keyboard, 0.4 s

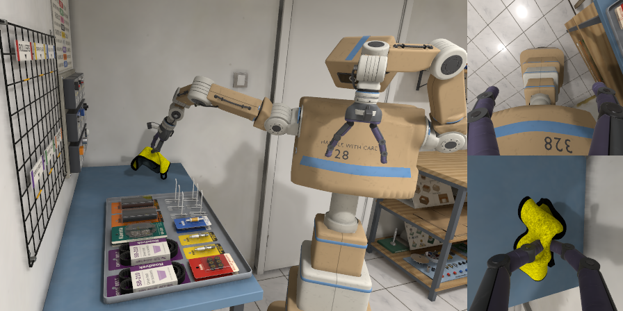R -348 412 1431, -50 83 25, -31 -44 84, 4, tips 0 -9 144, 0 11 146. L 358 227 858, 0 100 0, -98 0 21, 126, tips 0 75 146, 0 -74 147. Base. Camera 566, 2 28 96, 100 -7 0

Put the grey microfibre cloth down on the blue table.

R> f74 x4
